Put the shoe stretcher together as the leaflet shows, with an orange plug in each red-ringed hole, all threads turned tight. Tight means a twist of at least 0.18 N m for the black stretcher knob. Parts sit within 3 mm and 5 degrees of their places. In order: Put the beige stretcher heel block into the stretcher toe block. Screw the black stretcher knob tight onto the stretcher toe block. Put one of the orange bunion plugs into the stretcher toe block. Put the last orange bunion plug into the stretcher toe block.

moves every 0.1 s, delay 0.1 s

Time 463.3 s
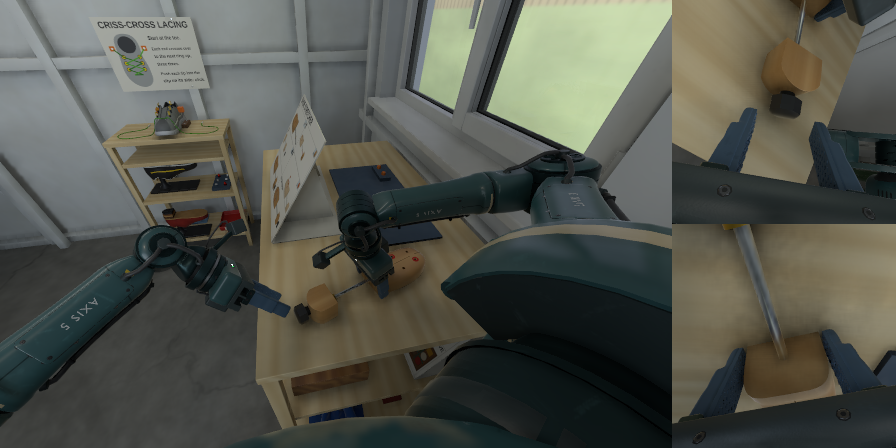C539 R522618340523596513449500586069e584552333 L476606320573568503546454424050e407576250 E461539

L513511500500500500494
L516514500
L514514501
L513513501
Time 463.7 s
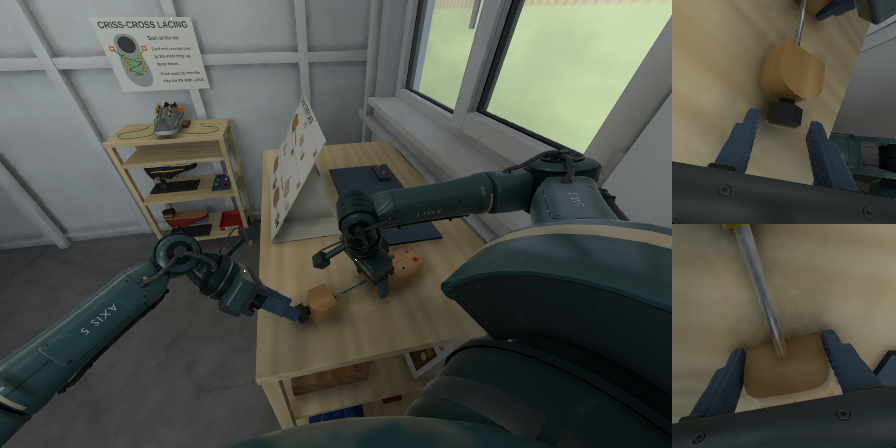C539 R522617340523596513449500586069e584552333 L481610320573568503546454424044e409577250 E461539

L511510500
L506506500
hold
L501501501
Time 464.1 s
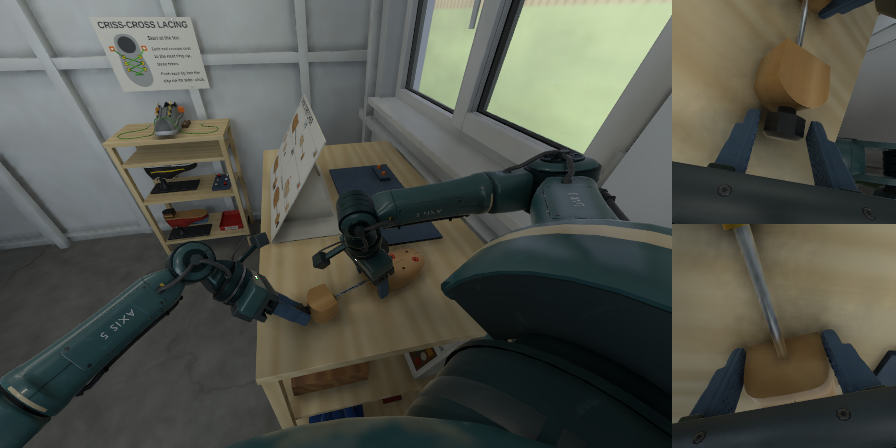C539 R522618341523596513449500586069e584552333 L485614320573568503546454424044e412579251 E461539

hold
L501501501500500500482
hold
hold
L500500500
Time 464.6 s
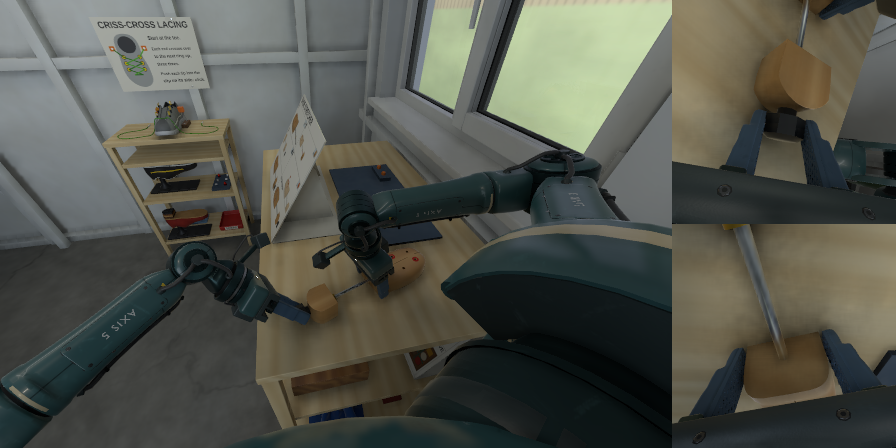C539 R522617340523596513449500586069e584552333 L485614320573568503546454424033e412579251 E461539

L500500500502500501500
L500501500509500505500
L500502501517500510500
L500502501522500513500
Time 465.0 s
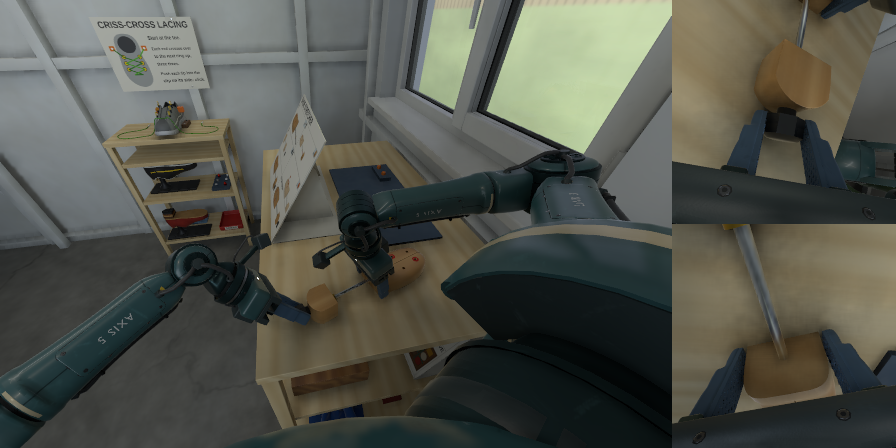C539 R522618340523596513448500586069e584552333 L485614320569571509548463420032e411579250 E461539

L500502501522500513500
L500503501522500513500e490500491
L500503501522500513500
L500503501522500514500
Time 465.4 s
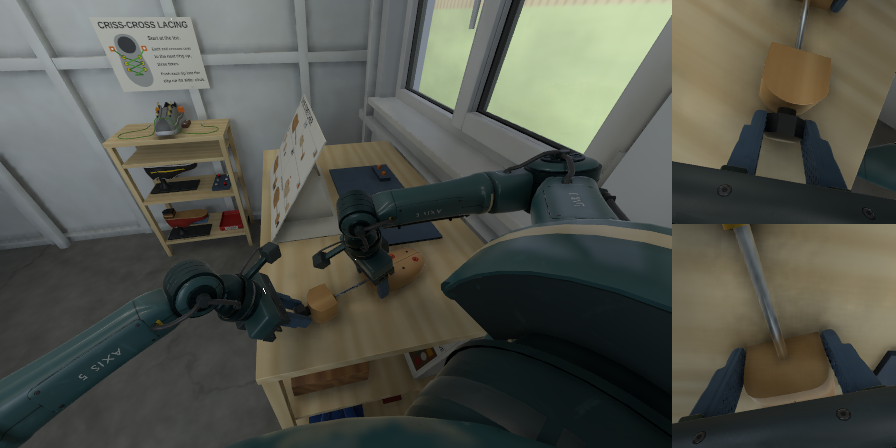C539 R522617341523596513448500586069e584551333 L485614320555577533552500414032e405577247 E461539

L500503501523500514500
L500503501523500514500
R500504500 L500502501521501513500
L500502501514501509500
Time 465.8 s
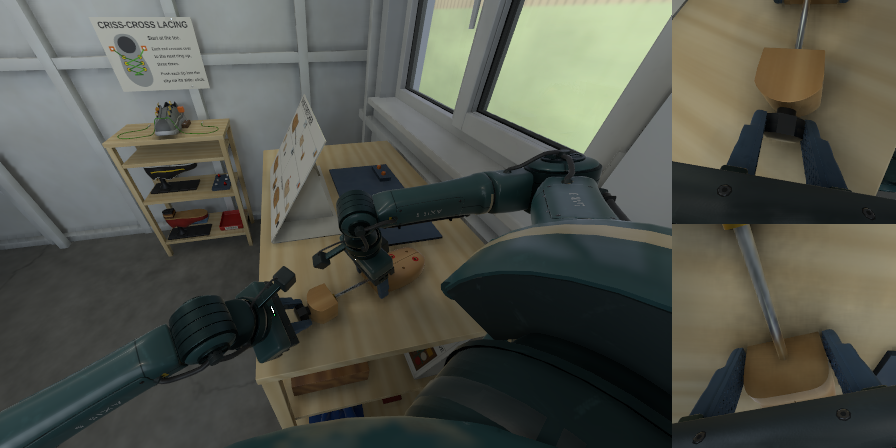C539 R522617341522596514448500586069e584552333 L485614320541571557549536421032e403579244 E461539

hold
hold
hold
L500502501501501501510
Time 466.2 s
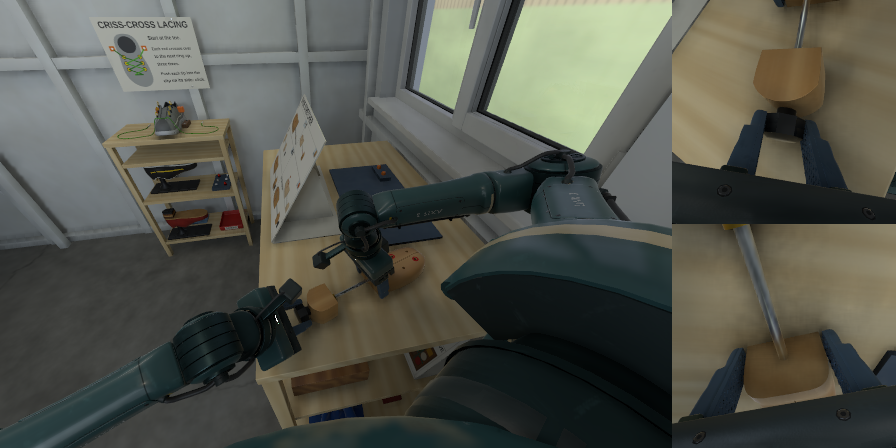C539 R522617341523596514448500586069e584551333 L485614321538569562547544423032e403581243 E461539

hold
L500501501501500501500
hold
L500502499493500497500
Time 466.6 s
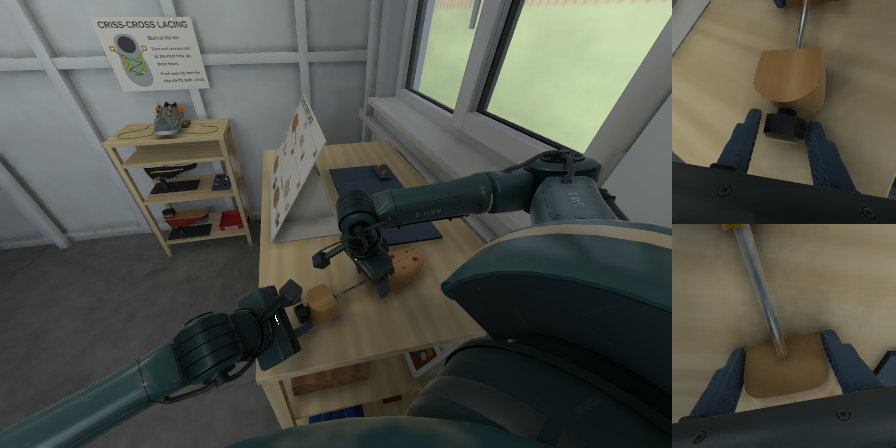C539 R522617341523596513448500586069e584552333 L485614321537568563546545424042e403581242 E461539

L499503499481500489500
L499502499472500484500
L500499500469500481500
L501498500469500481500
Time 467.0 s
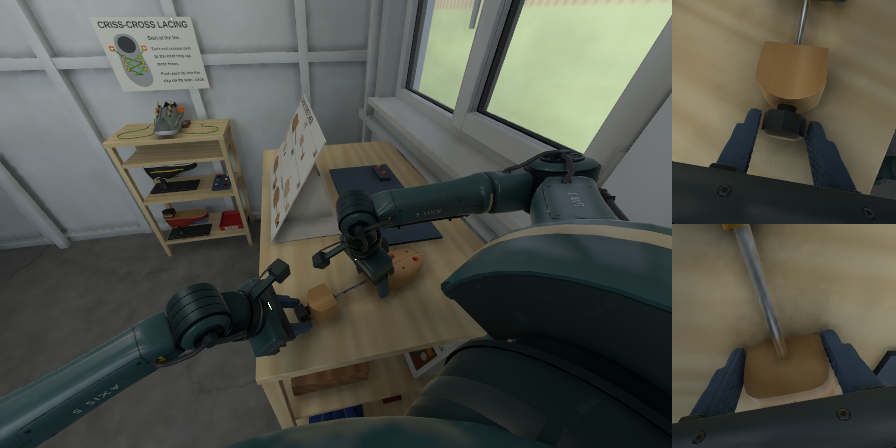C539 R522617341523596514448500586069e584552333 L484614320549576543551515415042e403577245 E461539

L500499500469500481500
L501499500475500485500
L501499500487500492500
hold
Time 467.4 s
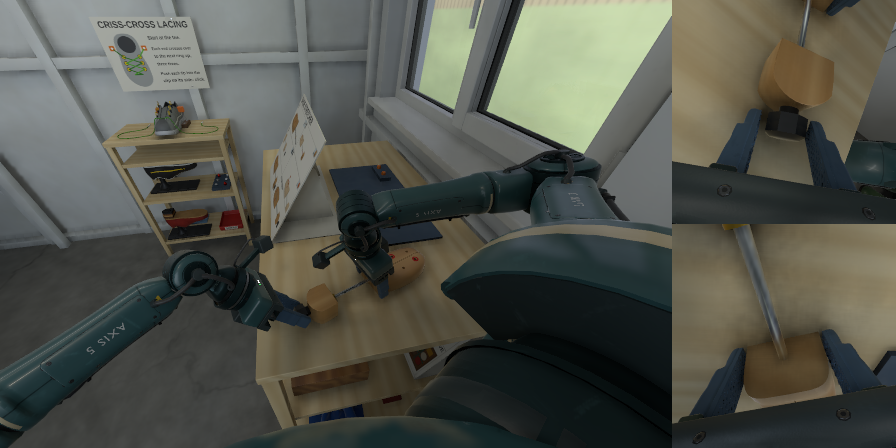C539 R522617340523596514448500586069e584552333 L484614320567573513549469419042e408577250 E461539

hold
hold
L501501500
L501501500500500500484
L501501500
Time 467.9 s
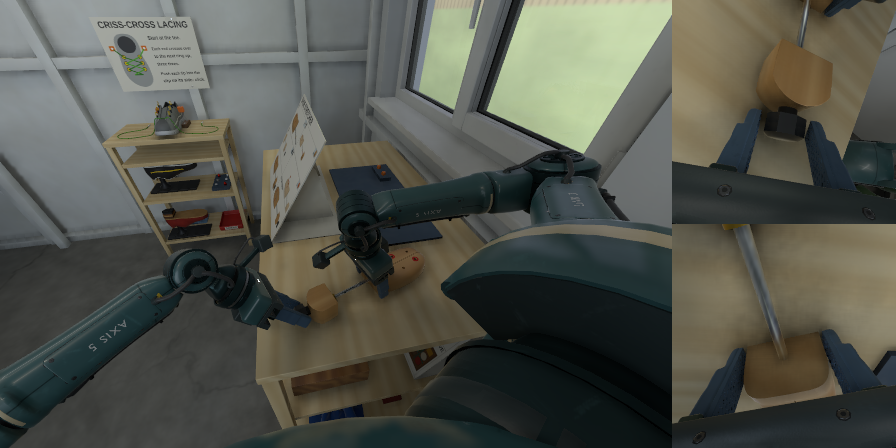C539 R522617341523596514448500586069e584552333 L485614320567573513549469419036e408577250 E461539

hold
hold
L501501501501500501500
L500501501508500505493
L500501501516500510504
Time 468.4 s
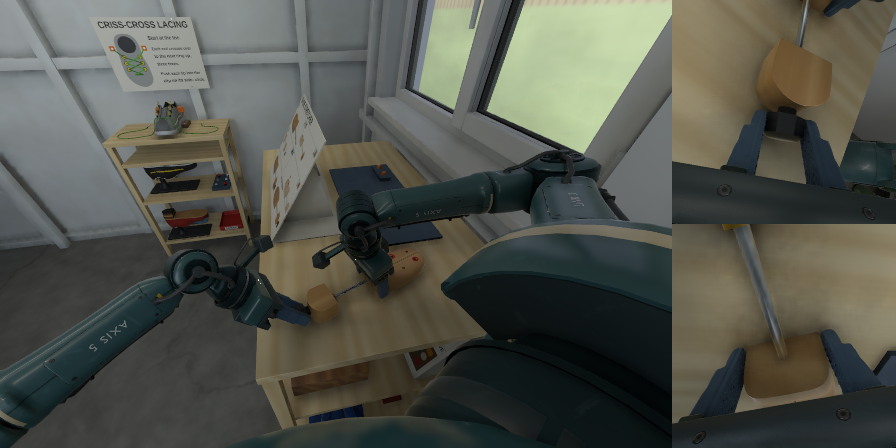C539 R522617341523596514448500586069e584552333 L485614320567573513549469419033e408577250 E461539

L500501501522500513500
L500501501522500513500
R500504500 L500500501515501509500
R500504500499501500500 L500499502507501504490
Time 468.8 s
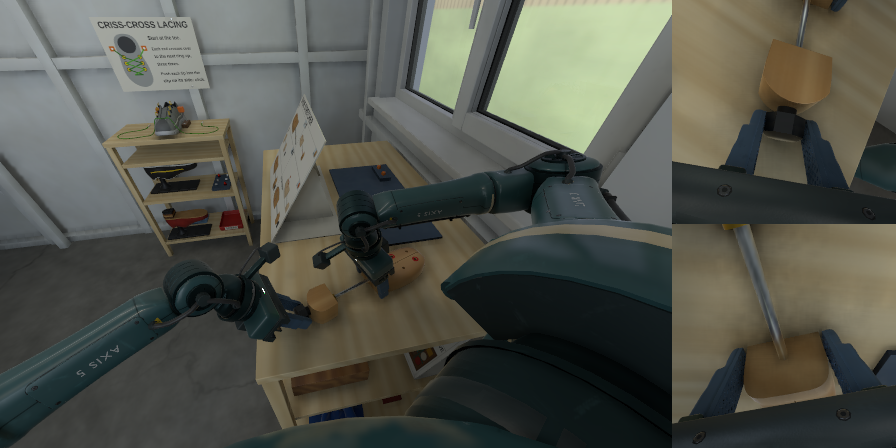C539 R522617340522596514448499585069e584551333 L485614320556577531552496415034e404575247 E461539

hold
hold
hold
hold
L500499500502500501510
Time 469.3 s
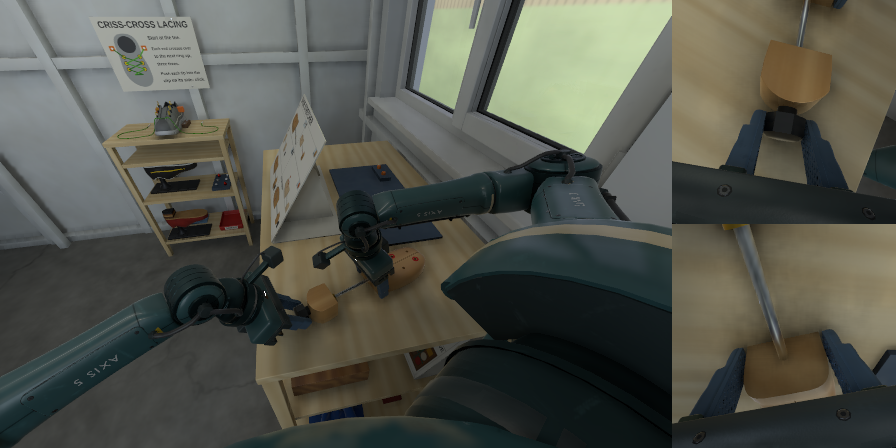C539 R522617340522596514448499586069e584551333 L485614320554577534552502414034e404575247 E461539

L500499500502500501509
hold
hold
L496495498
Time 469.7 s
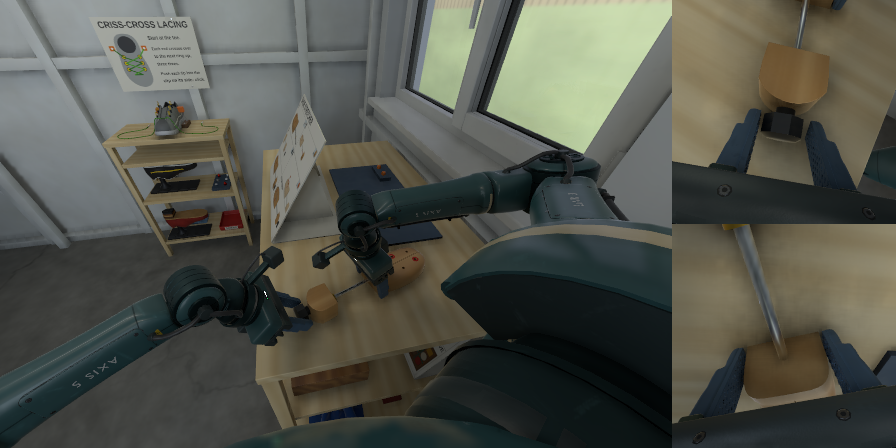C539 R522617341523596514449500586069e584552333 L485614320553577536552503415043e403575247 E461539

L489485493
L482475488500500500517
L478470484
R500496500e501495500 L476466483
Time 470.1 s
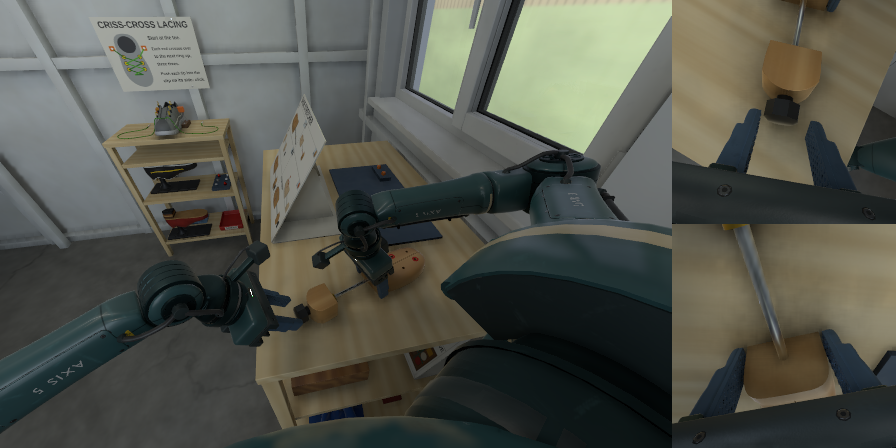C539 R522617341523596514449500586069e584552333 L480606317553577536552504415043e399572244 E461539

R500482500 L475464481
R500469503500499501500 L476465481
R501464508500496500500 L480470483
R503471521500492500500 L486480489
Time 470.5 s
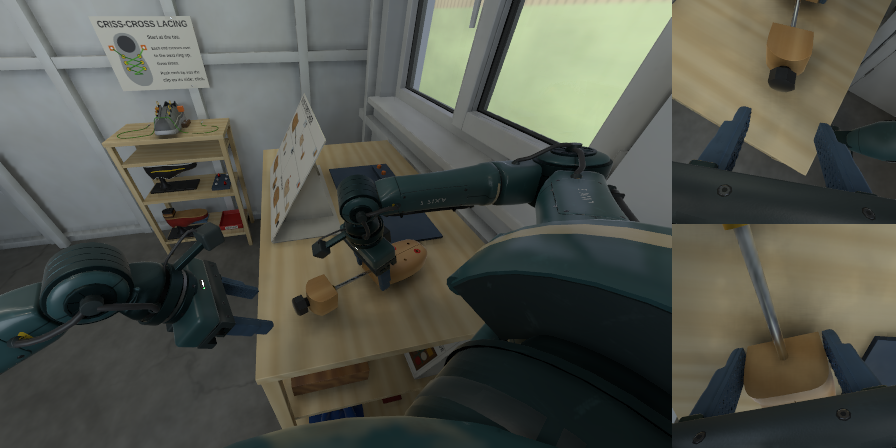C539 R522609341521597513448500585069e585549333 L470592309553577536552504415060e390565237 E461539

R504481536500486500500 L494491496
R505491547500482500500
R506496553500479500500
R506499554501477500500
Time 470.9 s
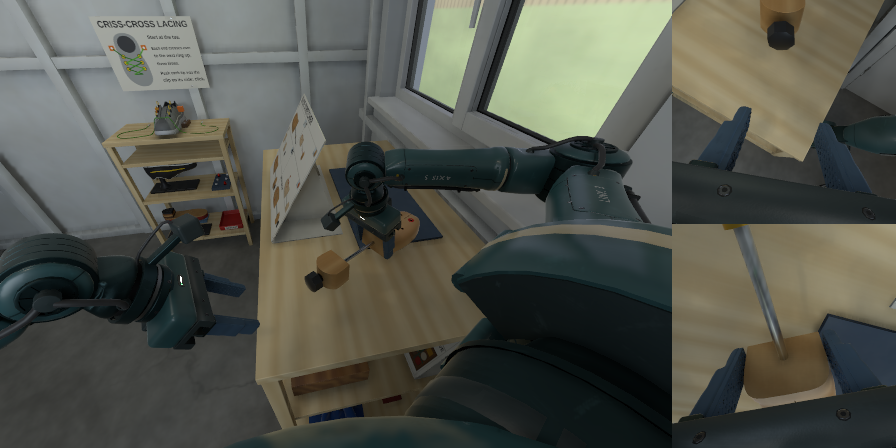C539 R524603356518597516431501572069e587546331 L467588307553577536552504415060e388562234 E461539

R506499554501476500500
R506500553500476500500
R506500552500476500500
R506501552501475500500
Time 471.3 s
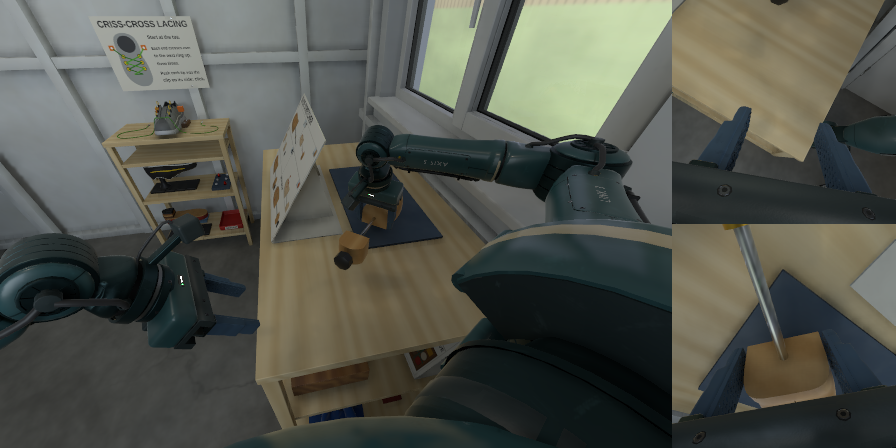C539 R526603379511597520410500544069e587546331 L467588307553577536552504415060e388562234 E461539

R506501552501475500500
R505501552502475500500
R505500551502476500500e483499510
R505502549503477500500
